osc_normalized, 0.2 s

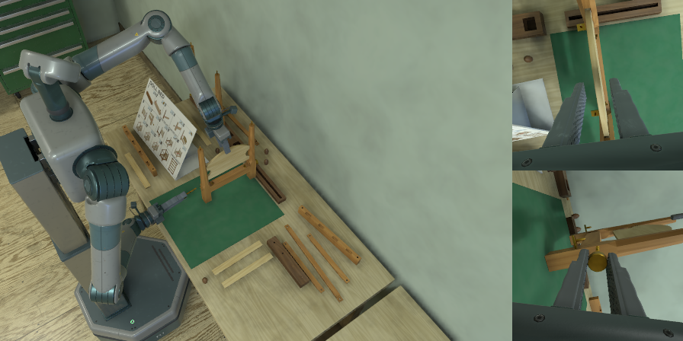R 353 -72 865, 100 8 1, 2 -34 94, 25. L 567 -84 1067, 20 -1 -98, -1 -100 0, 33. Base. Camera 5 -1095 2448, 35 49 -80, 83 -56 2

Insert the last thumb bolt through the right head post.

[0.060, -0.021, -0.024, -0.011, 0.006, -0.040, 1.00, 0.000, 0.000, 0.000, 0.000, 0.000, 0.000, 0.48, 0.000, 0.000, 0.000]
